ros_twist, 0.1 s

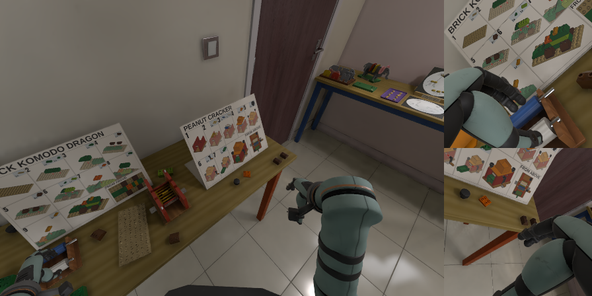R 360 -187 972, -3 0 -100, 100 0 -3, 81, tips 13 -10 103, 18 89 104, 3 90 105. L 216 478 850, 29 19 -94, -69 -64 -34, 36, tips 12 -15 105, 18 -63 106, 3 -64 105. Base. Head 2 40. Camera 117 5 1419, 71 3 -70, 4 -100 0

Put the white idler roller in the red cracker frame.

right_twist: {linear: {x: 0.000, y: 0.000, z: 0.000}, angular: {x: 0.00, y: 0.00, z: 0.00}}
right_gripper: {position: 0.081}
right_thumb: {thumb_x: 0.000, thumb_y: 0.000, thumb_z: 0.000}
right_index: {index_x: 0.000, index_y: 0.000, index_z: 0.000}
right_middle: {middle_x: 0.000, middle_y: 0.000, middle_z: 0.000}
left_twist: {linear: {x: -0.106, y: 0.018, z: 0.023}, angular: {x: 0.07, y: 0.15, z: -0.03}}
left_gripper: {position: 0.036}
left_thumb: {thumb_x: 0.000, thumb_y: 0.000, thumb_z: 0.000}
left_index: {index_x: 0.000, index_y: 0.000, index_z: 0.000}
left_middle: {middle_x: 0.000, middle_y: 0.000, middle_z: 0.000}
cmd_vel: {linear: {x: 0.000, y: 0.000}, angular: {z: 0.00}}
head: {pan: 0.00, tilt: 0.00}
